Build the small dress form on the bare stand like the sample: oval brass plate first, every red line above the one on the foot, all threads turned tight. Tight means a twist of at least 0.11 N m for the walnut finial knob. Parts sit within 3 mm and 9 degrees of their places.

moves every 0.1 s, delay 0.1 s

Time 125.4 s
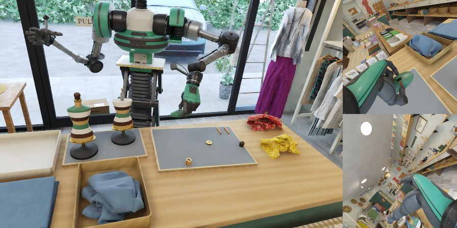C528 R370554520580484442440479423096t515488623i521606624m504606625r487607622l472604602e385618623 L517621479473596497492501600025t517481607i516427608m506455563r490457556l478458550e581560571

L444474521501499500500
L444474524501498500500
L445474525
L448477525500499500500
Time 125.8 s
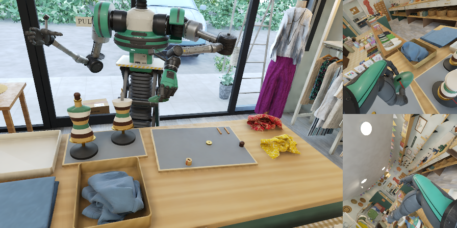C528 R370554520580484442440479423096t515488623i521606624m504606625r487607622l472604602e385618623 L492609488473596497489500599025t517481607i516427608m506455563r490457556l478458550e576560563

L454480522500499500500
L462484518e477498477
L472489511
L481493505
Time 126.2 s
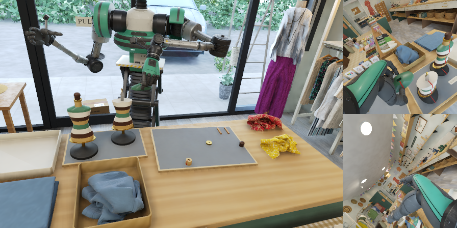C528 R370554520580484442440479423096t515488623i521606624m504606625r487607622l472604602e385618623 L474601496473596496488501599025t517481607i516427608m506455563r490457556l478458550e566561552

L491498502
hold
hold
L493500499
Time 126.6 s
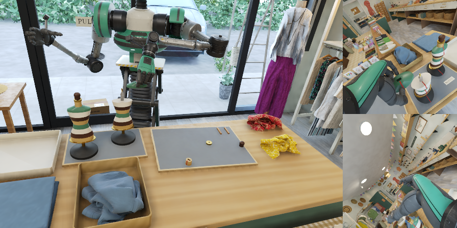C528 R370554520580484442440479423096t515488623i521606624m504606625r487607622l472604602e385618623 L470600497473596496488500599025t517481607i516427608m506455563r490457556l478458550e562561548

L484500498
L475501497
L470501496
L471501496
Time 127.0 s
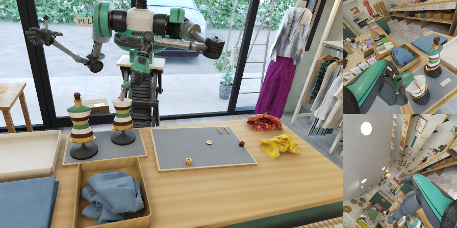C528 R370554520580484442440479423096t515488623i521606624m504606625r487607622l472604602e385618623 L462601496473596497488500599025t517481607i516427608m506455563r490457556l478458550e557562545

L477501497e478498488
L487504498e489499494
L495506499
L499507500
